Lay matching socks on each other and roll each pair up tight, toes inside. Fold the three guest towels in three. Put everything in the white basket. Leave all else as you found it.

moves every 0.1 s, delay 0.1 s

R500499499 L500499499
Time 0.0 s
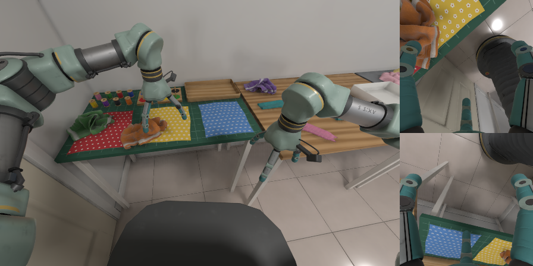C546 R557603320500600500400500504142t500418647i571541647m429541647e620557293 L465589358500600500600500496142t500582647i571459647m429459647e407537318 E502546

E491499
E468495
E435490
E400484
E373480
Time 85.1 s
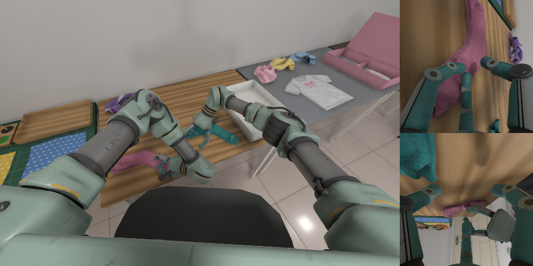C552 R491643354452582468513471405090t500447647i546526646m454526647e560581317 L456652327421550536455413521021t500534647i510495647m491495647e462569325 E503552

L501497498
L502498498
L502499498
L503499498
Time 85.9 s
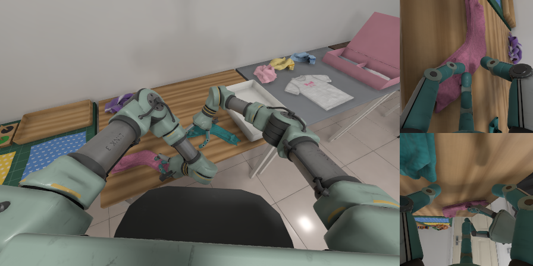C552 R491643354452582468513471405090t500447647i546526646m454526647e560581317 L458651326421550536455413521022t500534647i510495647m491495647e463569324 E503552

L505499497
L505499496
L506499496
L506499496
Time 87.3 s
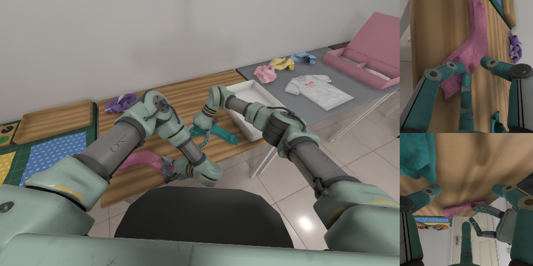C552 R491643354452582468513471405090t500447647i546526646m454526647e560581317 L462651324421550536455413521022t500534647i510495647m491495647e467570323 E503552

L504499497
L504499497
L504499497
L504500497
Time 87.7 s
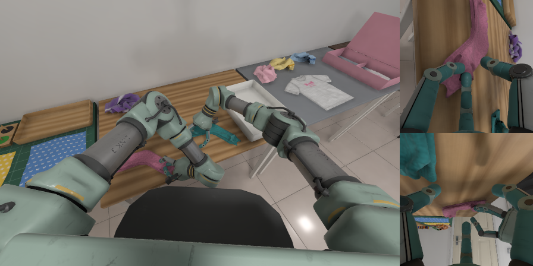C552 R491643354452582468513471405090t500447647i546526646m454526647e560581317 L463651323421550536455413521022t500534647i510495647m491494647e468570323 E503552

L504500497
L504500497
L504499497
L504499497
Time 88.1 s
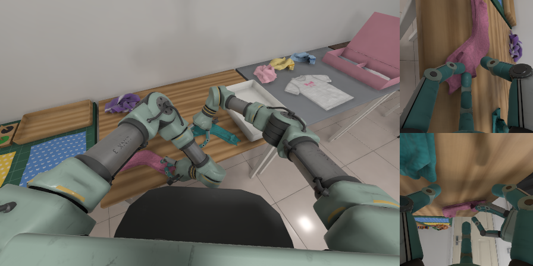C552 R491643354452582468513471405090t500447647i546526646m454526647e560581317 L465651323421550536455413521022t500534647i510495647m490494647e469570323 E503552

L504499497
L504500497
L504500497
L504500497
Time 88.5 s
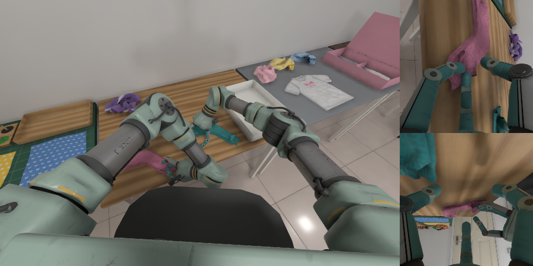C552 R491643354452582468513471405090t500447647i546526646m454526647e560581317 L466652322421550536455413521022t500534647i510495647m490494647e470571322 E503552

L504500497
L504500497
L504501497
L504501497
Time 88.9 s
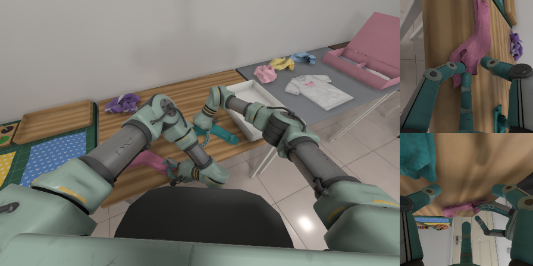C552 R491643354452582468513471405090t500447647i546526646m454526647e560581317 L468652322421550536455413521022t500534647i510495647m490494647e471571322 E503552

hold
L502500498
hold
hold
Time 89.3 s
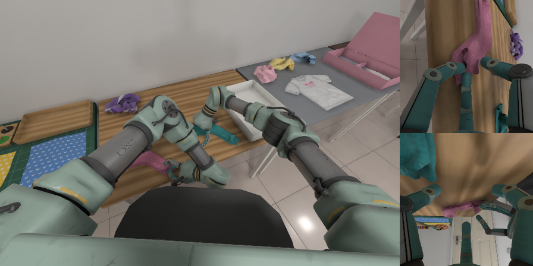C552 R491643354452582468513471405090t500447647i546526646m454526647e560581317 L469653321421550536455413521022t500534647i510495647m490494647e472572321 E503552

hold
L499500500
L498502500
L496502501
L494501501
L493500502
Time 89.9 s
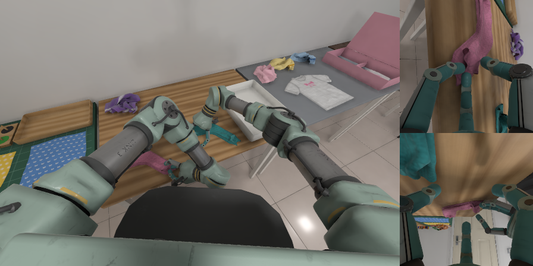C552 R491643354452582468513471405090t500447647i546526646m454526647e560581317 L468653321421550536455413521022t500534647i510495647m490494647e472572321 E503552

L493499502
L493499503
L493499503
L493499503
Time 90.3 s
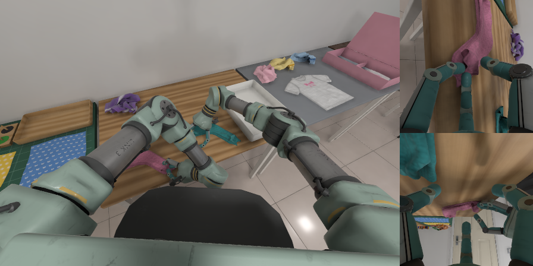C552 R491643354452582468513471405090t500447647i546526646m454526647e560581317 L466653322421550536455413521022t500534647i510495647m490494647e471572322 E503552

L494499502
L496500501
L497501500
hold
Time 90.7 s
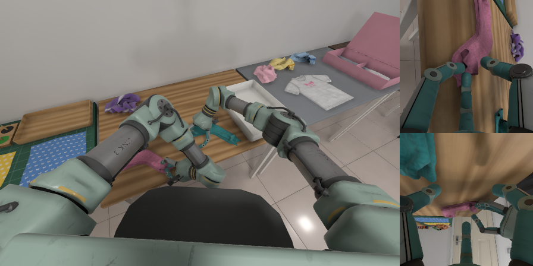C552 R491643354452582468513471405090t500447647i546526646m454526647e560581317 L465654323421550536455413521022t500534647i510495647m490494647e469572322 E503552

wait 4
L500499499
hold
hold
hold
L500500499
hold
hold
